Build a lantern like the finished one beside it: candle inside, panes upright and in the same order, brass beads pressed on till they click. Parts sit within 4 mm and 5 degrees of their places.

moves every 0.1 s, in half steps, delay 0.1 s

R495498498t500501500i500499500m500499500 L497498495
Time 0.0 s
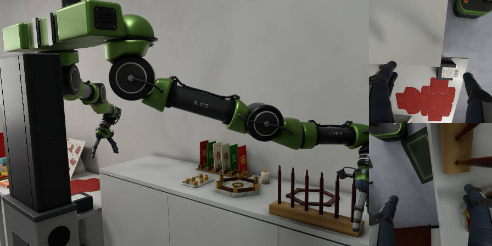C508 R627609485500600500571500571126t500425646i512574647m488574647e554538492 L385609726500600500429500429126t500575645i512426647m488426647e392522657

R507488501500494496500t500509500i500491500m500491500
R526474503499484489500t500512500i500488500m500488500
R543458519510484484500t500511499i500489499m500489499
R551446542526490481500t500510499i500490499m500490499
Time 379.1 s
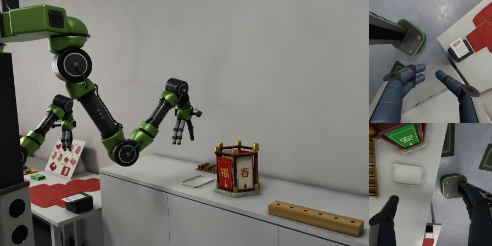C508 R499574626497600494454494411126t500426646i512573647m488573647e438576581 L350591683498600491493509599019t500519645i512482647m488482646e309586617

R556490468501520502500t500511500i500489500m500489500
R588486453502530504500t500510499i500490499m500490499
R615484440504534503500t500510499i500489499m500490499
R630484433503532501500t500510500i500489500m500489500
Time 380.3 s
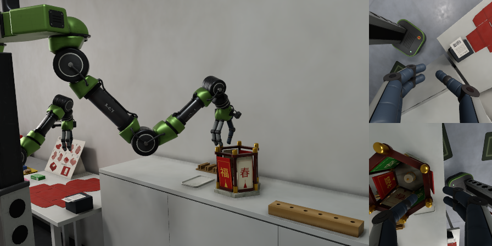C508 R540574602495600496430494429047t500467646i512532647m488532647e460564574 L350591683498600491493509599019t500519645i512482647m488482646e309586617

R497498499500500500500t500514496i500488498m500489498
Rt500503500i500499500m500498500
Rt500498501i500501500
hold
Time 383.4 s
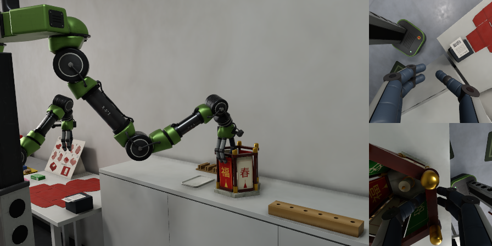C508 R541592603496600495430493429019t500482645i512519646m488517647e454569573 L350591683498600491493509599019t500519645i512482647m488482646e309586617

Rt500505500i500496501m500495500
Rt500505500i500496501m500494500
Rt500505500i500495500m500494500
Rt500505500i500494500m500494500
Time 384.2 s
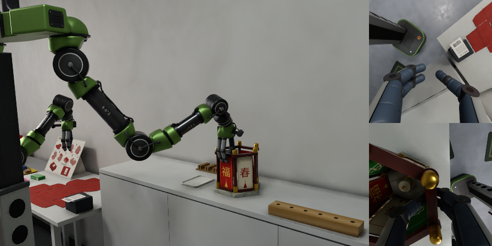C508 R541592603496600495430493429002t500489646i512508647m488508648e454569573 L350591683498600491493509599019t500519645i512482647m488482646e309586617

Rt500513495i500494497m500489496
R496496497t500519491i500490494m500485493
Rt500518491i500488494m500484493
Rm500484492
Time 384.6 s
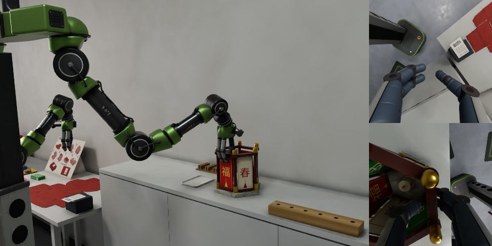C508 R541592603496600495430493429000t500492645i512508647m488507648e454569573 L350591683498600491493509599019t500519645i512482647m488482646e309586617

R497496499i500488494
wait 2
R496496497498500501500t500513495i500491496m500488495
R494498496t500510496i500493497m500490496
R494498496498500501500t500508497i500495498m500492497
R494498496498500501500t500507497i500496498m500493497
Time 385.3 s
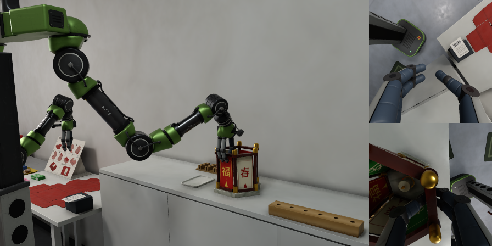C508 R541592603495600494430492429000t500492645i512508647m488507648e455569573 L350591683498600491493509599019t500519645i512482647m488482646e309586617

R496500495t500506498i500496498
R496500497t500505498i500497498m500494497
R496502497t500504499
R497502499i500497499m500494498
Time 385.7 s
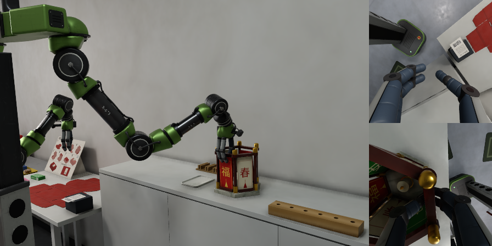C508 R541592602495600494430492429000t500492646i512509647m488508648e455569573 L350591683498600491493509599019t500519645i512482647m488482646e309586617

R497502499
Rt500504499i500498499m500495498
Rt500503499
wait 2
Rt500499500i500501500m500501500
hold
Rt500499500i500501500m500501500
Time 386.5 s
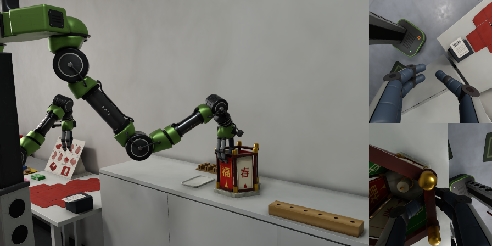C508 R541592602495600494430492429002t500490646i512510647m488509648e454569573 L350591683498600491493509599019t500519645i512482647m488482646e309586617

Rt500499500i500501500m500501500
hold
Rt500499500i500501500m500501500
Ri500501500m500501500
Rt500499500
Ri500501500m500501500
Rt500499500m500501500
Ri500501500
Rt500499500i500501500m500501500
Rm500501500
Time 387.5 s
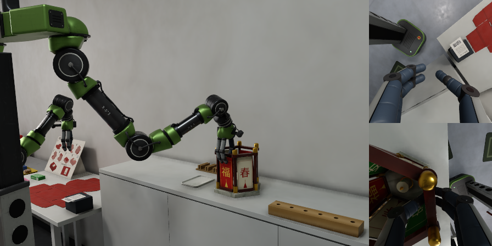C508 R541592602495600493430492429008t500487646i512513647m488512648e454569573 L350591683498600491493509599019t500519645i512482647m488482646e309586617

Rt500499500i500501500
Rt500493499i500506500m500506499
Rt500485499i500514500m500515499
Rt500482499i500517500m500518499
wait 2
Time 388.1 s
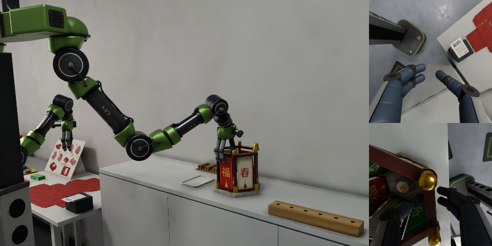C508 R541592602495600493430492429038t500472645i512527647m488527647e454569573 L350591683498600491493509599019t500519645i512482647m488482646e309586617

Rt500498500
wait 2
R497496499
R500494500502500499500
R501492502
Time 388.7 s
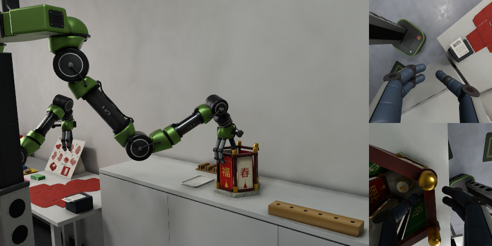C508 R541592602495600494430492429046t500468645i512531647m488531647e454569573 L350591683498600491493509599019t500519645i512482647m488482646e309586617

hold
R500494500501500497500
hold
hold
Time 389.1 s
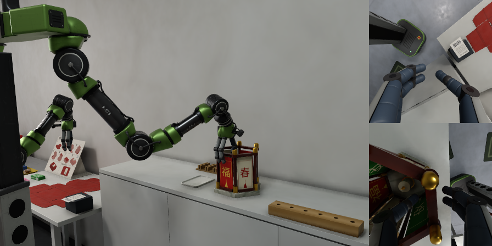C508 R542592603496600494430493429046t500468645i512531647m488531647e455569573 L350591683498600491493509599019t500519645i512482647m488482646e309586617

hold
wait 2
R496476500t500502500i500498500m500498500
R496452500t500507499i500494499m500494499
R497428499t500502500i500498500m500498500
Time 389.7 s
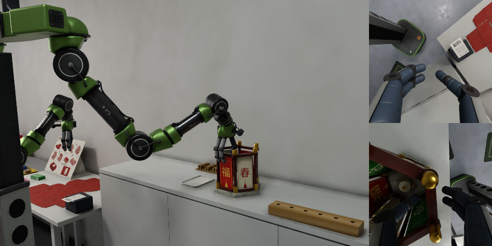C508 R542589603496600494430493429042t500470645i512529647m488529646e455568574 L350591683498600491493509599019t500519645i512482647m488482646e309586617

R497420499t500508499i500493499m500493499
R501418502499500503500t500499500i500501500m500500501
R506424508i500501500m500501500
R524438526500500504500t500496501
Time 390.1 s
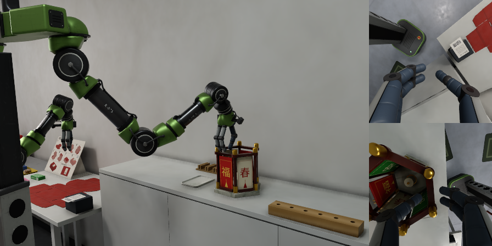C508 R542576603495600494430492429037t500473645i512527646m488527647e461564575 L350591683498600491493509599019t500519645i512482647m488482646e309586617

R543452548500500504500t500498501
R569466573502500504500
R585478592504500498500
R594492601505500496500
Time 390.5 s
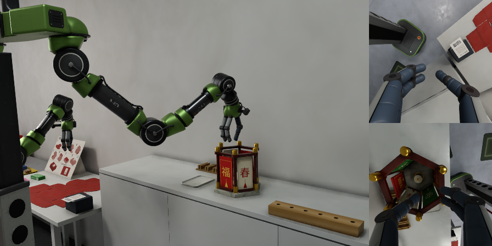C508 R550571611493600494430491429040t500471646i512528646m488528646e468557579 L350591683498600491493509599019t500519645i512482647m488482646e309586617

R590506599
R573516582502500495500
R554522561500500496500
R531518536498500496500
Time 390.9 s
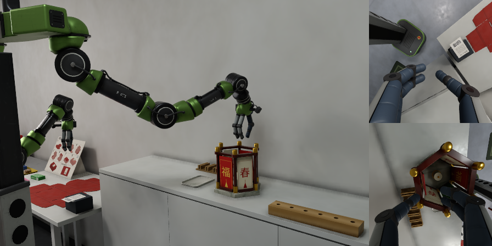C508 R566572627494600495430493429040t500471646i512528646m488528646e478539588 L350591683498600491493509599019t500519645i512482647m488482646e309586617

hold
hold
hold
hold
hold
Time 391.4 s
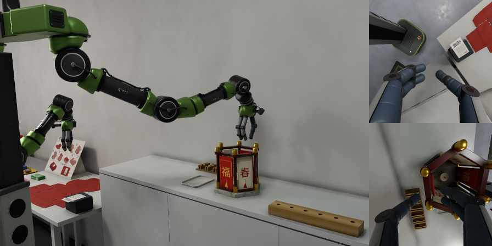C508 R568574630495600495430493429040t500471646i512528646m488528646e479536590 L350591683498600491493509599019t500519645i512482647m488482646e309586617

hold
R496514500
R495532498
R495548498
R495554498
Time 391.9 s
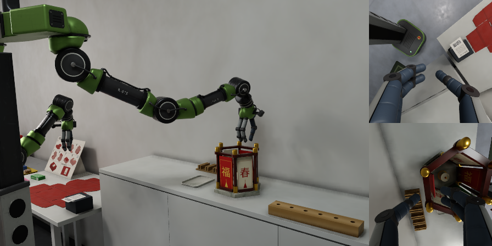C508 R568578630495600495430493429040t500471646i512528646m488528646e479538589 L350591683498600491493509599019t500519645i512482647m488482646e309586617

R497554499
R497554499501500497500
R497552499
R495548498
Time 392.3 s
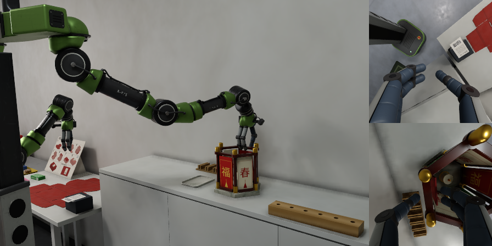C508 R568587630496600495430493429040t500471646i512528646m488528646e477540589 L350591683498600491493509599019t500519645i512482647m488482646e309586617

R495534498
hold
hold
hold
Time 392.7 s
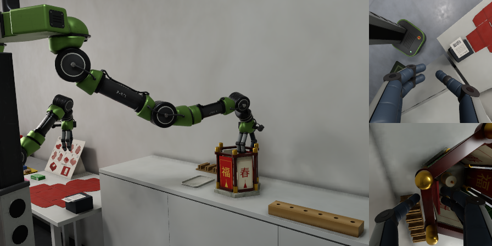C508 R568592630496600495430494429040t500471646i512528646m488528646e477541589 L350591683498600491493509599019t500519645i512482647m488482646e309586617

hold
R501496502t500505500i500497500m500496500
R503496505i500496500
R503496505t500505500m500496501
Rt500505500i500496501m500496501
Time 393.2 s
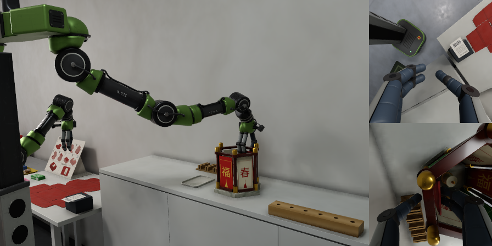C508 R569592630496600495430494429032t500475646i512524646m488524647e477540589 L350591683498600491493509599019t500519645i512482647m488482646e309586617

Rt500505500i500496500m500495500
Rt500505500i500495500m500494500
Rt500505500i500495500m500494500
Rt500505500i500495500m500494500
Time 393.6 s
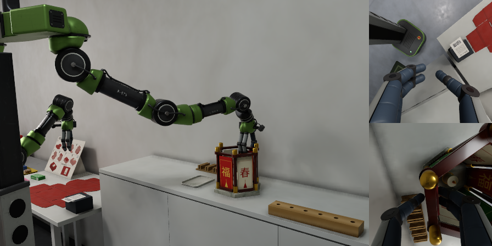C508 R569592631496600495430494429020t500481646i512519647m488518647e478539589 L350591683498600491493509599019t500519645i512482647m488482646e309586617

Rt500505500i500495500m500494500
Rt500505500i500495500m500494500
Rt500505500i500495500m500494500
Rt500505500i500495500m500494500
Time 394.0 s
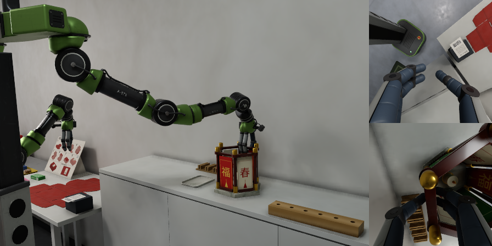C508 R569592631496600495430494429008t500487646i512514647m488512647e478539589 L350591683498600491493509599019t500519645i512482647m488482646e309586617

Rt500505500i500495500m500494500
Rt500505500i500495500m500494500
R497494499t500500499i500495500m500499499
R497494499t500500499i500497500
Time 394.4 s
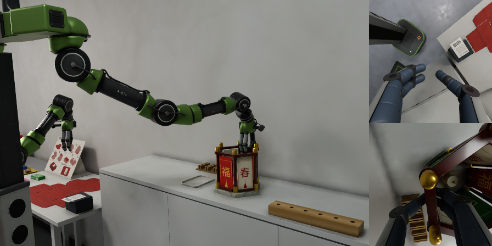C508 R569592631496600495430494429001t500490646i512509647m488508648e478539589 L350591683498600491493509599019t500519645i512482647m488482646e309586617

R497494499t500509497i500496498m500492497
Rt500516493i500492496m500487495
Rt500519490i500488494m500484493
Rt500518491
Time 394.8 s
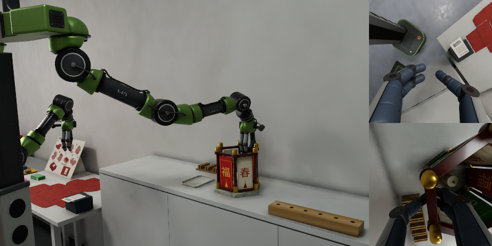C508 R569592631496600495430494429000t500492645i512508647m488507647e478539589 L350591683498600491493509599019t500519645i512482647m488482646e309586617

Ri500487494
Rt500517492
hold
hold
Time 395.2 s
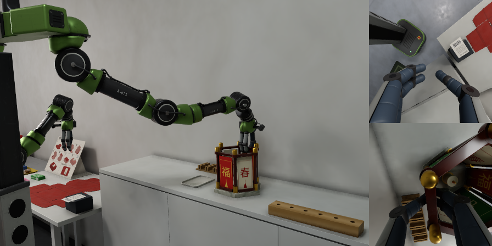C508 R569592631496600495430494429000t500492645i512508647m488507647e478539589 L350591683498600491493509599019t500519645i512482647m488482646e309586617

R495496498499500503500t500513494i500490496m500488495
R494496496t500510496i500493497m500490496
R493496495499500503500t500508497i500494497m500492497
R493498495498500501500t500507497i500495497m500493497
R494500496498500501500t500506498i500496498
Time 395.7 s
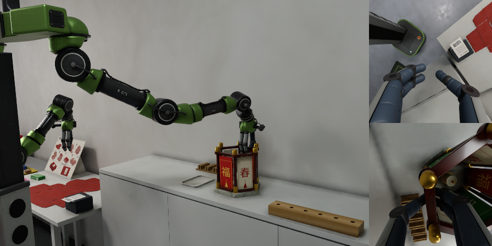C508 R568592630494600494430492429000t500492646i512509647m488508647e478539589 L350591683498600491493509599019t500519645i512482647m488482646e309586617

Rt500505498m500494498
R496502500t500504498i500497499
R496502500m500495498
Rt500504499
